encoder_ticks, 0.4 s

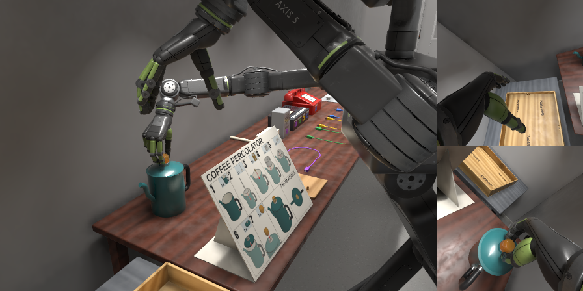R joints 80 20 -74 35 107 -71 -65, 651 -155 973, 0 0 -100, 30 95 0, 30, tips 15 22 125, 24 68 126, 7 67 126, -10 41 66, -22 39 60. L joints 115 58 -73 96 84 -97 36, 490 309 1284, 0 0 -100, -100 0 0, 96, tips 15 12 123, 21 -106 124, 4 -106 125, -13 -107 122, -28 -104 102. Torso joints 466. Base. Camera 391 873 1441, 7 -92 -38, -100 -6 -3
2960,2279,1209,2450,3267,1236,1313,30,15,22,125,24,68,126,7,67,126,-10,41,66,-22,39,60,3353,2711,1215,3136,3006,946,2460,96,15,12,123,21,-106,124,4,-106,125,-13,-107,122,-28,-104,102,466,0,0,2048

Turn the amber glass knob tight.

2953,2309,1200,2517,3245,1280,1399,12,17,51,116,22,54,122,5,56,121,-10,41,63,-21,39,58,3353,2710,1215,3136,3006,946,2460,96,15,12,123,21,-106,124,4,-106,125,-13,-107,122,-28,-104,102,466,0,0,2048
